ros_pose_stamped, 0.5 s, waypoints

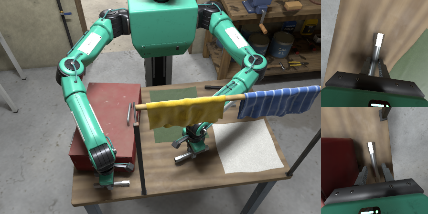R 776 -307 39, -3 0 -100, 100 -5 -3, 43. L 692 42 40, 1 1 -100, -96 -28 -1, 25. Base. Camera 1291 -171 1091, -63 8 -77, 14 99 0
right_pose: {position: {x: 0.7762, y: -0.3065, z: 0.0389}, orientation: {x: -0.724, y: -0.690, z: 0.013, w: 0.011}}
right_gripper: {position: 0.0428}
left_pose: {position: {x: 0.6918, y: 0.0425, z: 0.0398}, orientation: {x: -0.801, y: 0.599, z: -0.001, w: 0.004}}
left_gripper: {position: 0.0246}
base: {forward: 0.0000, left: 0.0000, turn_left: 0.000}

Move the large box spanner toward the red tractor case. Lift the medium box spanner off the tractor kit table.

right_pose: {position: {x: 0.7767, y: -0.3064, z: 0.0137}, orientation: {x: -0.723, y: -0.690, z: 0.012, w: 0.010}}
left_pose: {position: {x: 0.6917, y: 0.0425, z: 0.0403}, orientation: {x: -0.801, y: 0.599, z: -0.001, w: 0.004}}
left_gripper: {position: 0.0187}
base: {forward: 0.0000, left: -0.0001, turn_left: -0.001}
